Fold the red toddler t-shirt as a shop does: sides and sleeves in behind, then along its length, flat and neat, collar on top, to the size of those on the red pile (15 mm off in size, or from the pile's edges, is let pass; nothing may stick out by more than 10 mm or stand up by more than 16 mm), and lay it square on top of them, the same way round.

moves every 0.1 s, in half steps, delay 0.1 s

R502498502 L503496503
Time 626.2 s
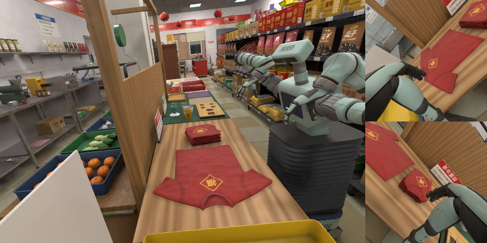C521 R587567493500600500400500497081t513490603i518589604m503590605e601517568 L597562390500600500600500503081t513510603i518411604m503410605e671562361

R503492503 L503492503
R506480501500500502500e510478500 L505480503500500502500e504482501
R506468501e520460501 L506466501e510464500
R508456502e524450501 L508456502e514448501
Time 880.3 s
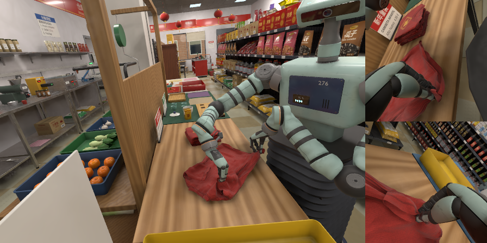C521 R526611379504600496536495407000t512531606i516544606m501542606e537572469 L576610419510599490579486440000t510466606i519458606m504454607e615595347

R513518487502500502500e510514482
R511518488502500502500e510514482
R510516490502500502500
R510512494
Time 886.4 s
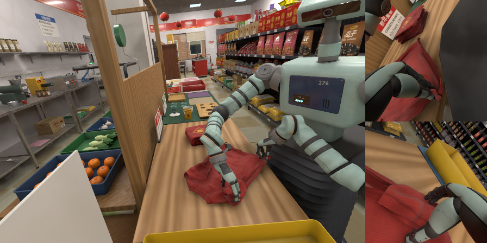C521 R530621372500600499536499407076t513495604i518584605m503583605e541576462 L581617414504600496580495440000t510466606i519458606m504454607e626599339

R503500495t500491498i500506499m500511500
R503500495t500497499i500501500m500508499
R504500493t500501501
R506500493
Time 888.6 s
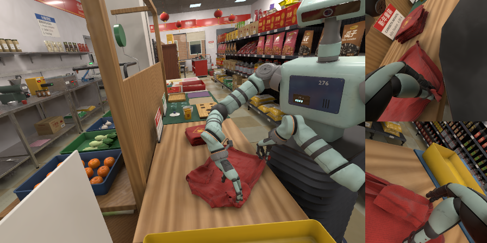C521 R531615370500600500536500407081t513490603i518589604m503589606e539574460 L581617414504600496580495440000t510466606i519458606m504454607e626599339

hold
R504490501500498500500t500505501i500498500m500499499
R503480503498496498500t500512501i500493501m500493499
R503478503497494497500t500516501i500488501m500489500
R505478503495494497500t500514500i500486500m500488500
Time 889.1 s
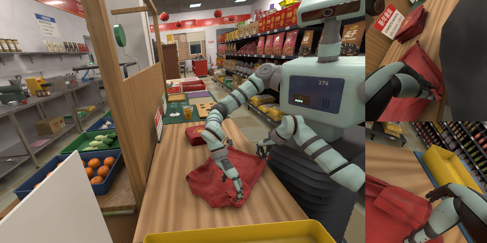C521 R531613370501600500538499407074t513498604i518584605m503585605e539573461 L581617414504600496580495440000t510466606i519458606m504454607e626599339

R505478503497494497500t500513500i500488500m500488500
R503480503497494495500t500513500i500488500m500488500
Rt500507500i500489500m500488500
R502494500t500505500i500495500m500493500
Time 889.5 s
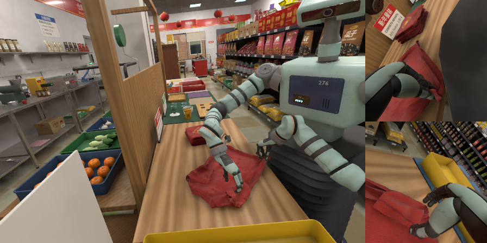C521 R532609370504600497542495409040t513515604i518566605m503568605e538572461 L581617414504600496580495440000t510466606i519458606m504454607e626599339

Ri500496500m500495500
Rt500501500m500499500
Rt500507499i500494499m500498499
Rt500501500i500499500m500499500
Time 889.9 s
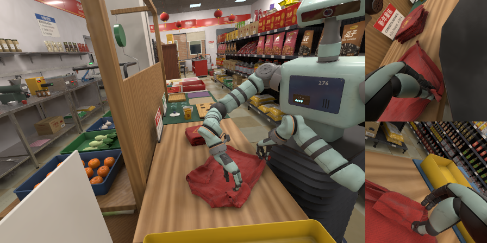C521 R532609370504600497542495409034t513517604i518562605m504564605e538572461 L581617414504600496580495440000t510466606i519458606m504454607e626599339

Rt500507499i500495499m500496499
Rt500498500i500502500m500499500
R504498501500498500500
R505500503500496502500t500496501
R509502504502492502500
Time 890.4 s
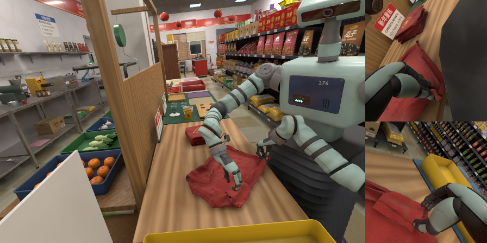C521 R532609370504600497543495410030t513519604i518561605m504561605e538572461 L581617414504600496580495440000t510466606i519458606m504454607e626599339

R511506507502488502500
R513510507502486502500
R515514507502484502500
R513516505501486504500
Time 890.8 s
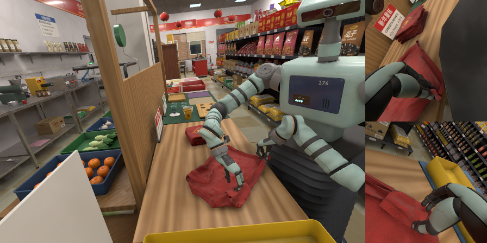C521 R534612372502600498552497415032t513517605i518562605m504562605e539573461 L581617414504600496580495440000t510466606i519458606m504454607e626599339

R509518504501490504500
R507516504502492502500
R505512503502496500500
R504508501502498500500
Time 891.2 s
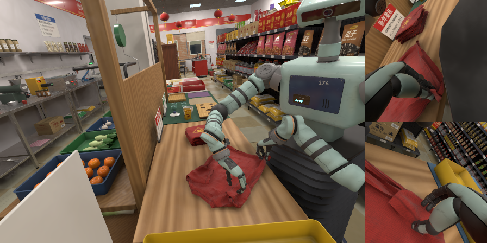C521 R535616373500600499557499418032t513517605i518562605m504562605e540574460 L581617414504600496580495440000t510466606i519458606m504454607e626599339

R504504501
hold
R502496500
hold
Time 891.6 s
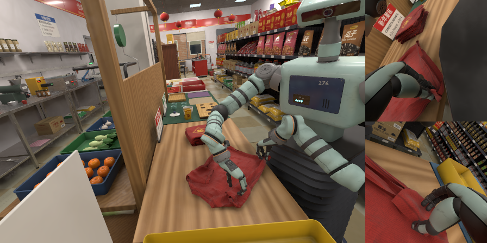C521 R536617373500600500558500418032t513517605i518562605m504562605e540575460 L581617414504600496580495440000t510466606i519458606m504454607e626599339

Rt500504500i500499501m500498501
Rt500506500i500496501m500496501
Rt500506500m500495500
Rt500506500i500494500m500494500
Rt500505500i500493500m500494500
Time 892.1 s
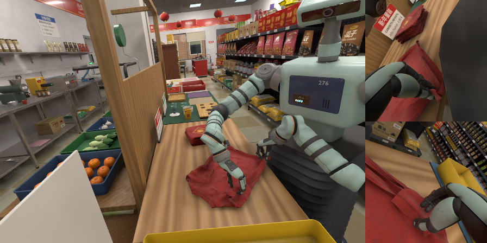C521 R536617373500600500558500418021t513523605i518557606m504557605e540574460 L581617414504600496580495440000t510466606i519458606m504454607e626599339

Rt500504500i500493500m500495500
Rt500505500i500493500m500494500
Rt500505500i500493500m500494500
Rt500505500i500493500m500494500
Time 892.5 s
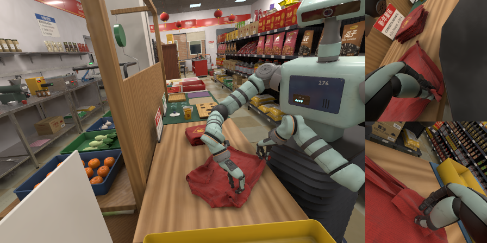C521 R536617373500600500558500418008t513529605i518549606m504549606e540574460 L581617414504600496580495440000t510466606i519458606m504454607e626599339

Rt500505499i500492499m500494499
Rt500506499i500492498m500494499
Ri500493498m500495500
Rm500495500
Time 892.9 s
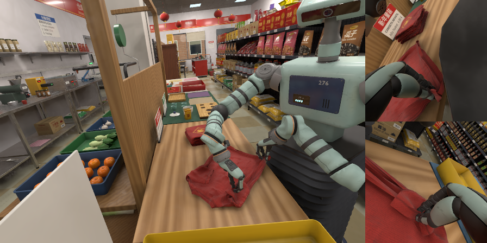C521 R536617373500600500558500418000t513532605i519543606m504543605e540574460 L581617414504600496580495440000t510466606i519458606m504454607e626599339

Rt500501500m500495500
Rt500510497i498493497m500497498
Rt501518494i498489496m500495497
Rt503524490i497486493m501493495
Rm501493496
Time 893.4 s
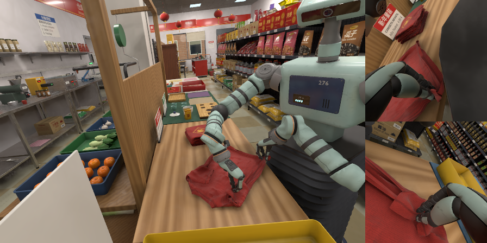C521 R536617373500600500558500418000t512533605i520541605m503542606e540574460 L581617414504600496580495440000t510466606i519458606m504454607e626599339

hold
Rm500492496
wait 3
Rt503522491
hold
hold
Ri496487494
hold
hold
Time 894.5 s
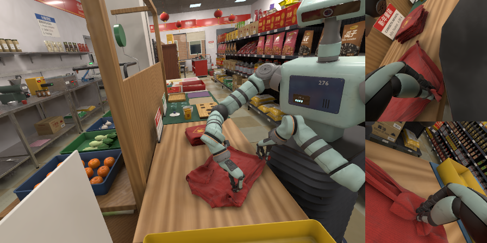C521 R536617373500600500558500418000t512533605i519540605m504542606e540574460 L581617414504600496580495440000t510466606i519458606m504454607e626599339

hold
R502494500
R502488500
R502482500
R502480500
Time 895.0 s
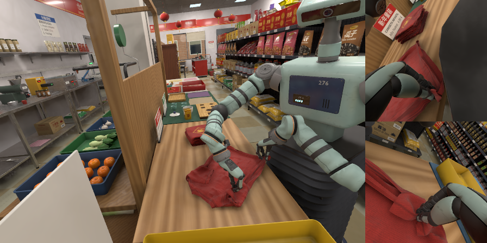C521 R536616373500600500558500418000t512533605i519540605m504542606e539574460 L581617414504600496580495440000t510466606i519458606m504454607e626599339

R500478502
R500478502502502502500
R502482500
R502486498500500500500
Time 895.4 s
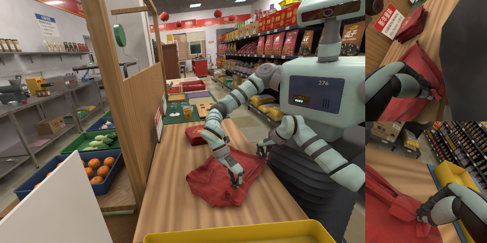C521 R535612373499600500557501418000t512533605i519540605m504542606e538572460 L581617414504600496580495440000t510466606i519458606m504454607e626599339

hold
hold
hold
R506492499 L502496500
R509486498 L502492498
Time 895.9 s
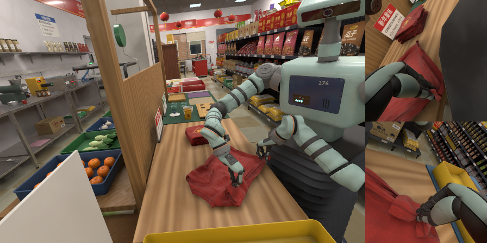C521 R536610372500600500557500418000t512533605i519540605m504542606e538571460 L581617414504600496580495440000t510466606i519458606m504454607e626599339

R510482494 L504490499
R512478492 L504488499498500498500
R512474492 L504486501
R510470494500500498500 L502486500498500498500
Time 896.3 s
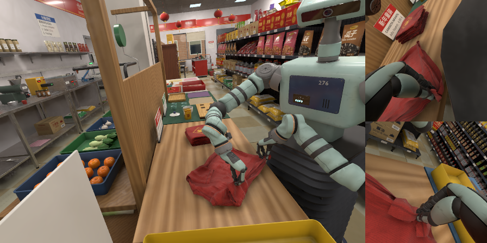C521 R538606371499600500557500418000t512533605i519540605m504542606e537569459 L581615414505600496580493440000t510466606i519458606m504454607e625598340

R509470496 L502486500497500497500
R506470499 L502486500497500497500
R504468501498500498500 L500486502497500497500e491498510
R502468500497500497500 L499488504497500497500e489498512
